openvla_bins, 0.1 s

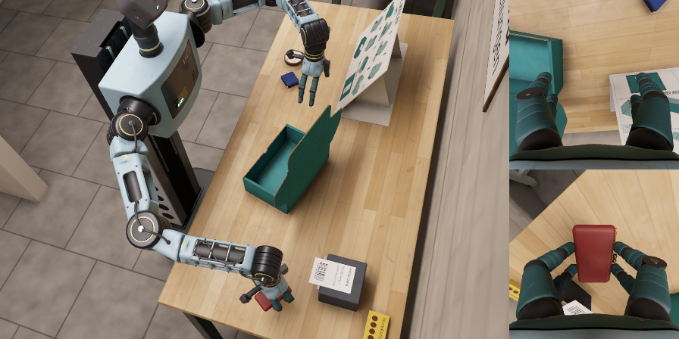R 51 337 1262, 10 53 84, -60 -64 48, 49, tips 19 -32 131, 19 33 131, -19 32 131, -19 -33 131. L 192 -269 1496, 10 54 84, 45 -78 45, 112, tips 19 66 131, 19 -66 131, -19 -66 131, -19 66 131. Base. Camera 2119, -10 -54 -84

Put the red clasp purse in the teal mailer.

123 113 136 128 127 127 78 128 128 128 128 128 128 128 128 128 128 128 128 128 128 128 128 128 128 255 128 128 128 128 128 128 128 128 128 128 128 128 128 128 128
